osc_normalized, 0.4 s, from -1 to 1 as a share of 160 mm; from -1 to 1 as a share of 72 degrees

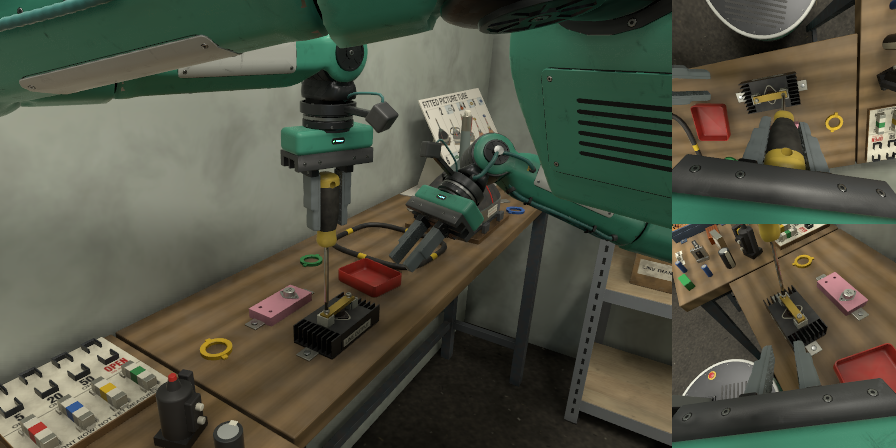R 391 32 102, 2 77 -63, 100 -3 -1, 24. L 400 165 192, 0 2 -100, 1 100 2, 31. Camera -116 492 414, 78 -51 -35, -55 -83 0

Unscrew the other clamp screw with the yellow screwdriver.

[0.000, 0.000, 0.000, 0.000, 0.000, 0.000, 0.57, 0.002, -0.007, 0.000, -0.004, -0.014, 0.646, 1.00]
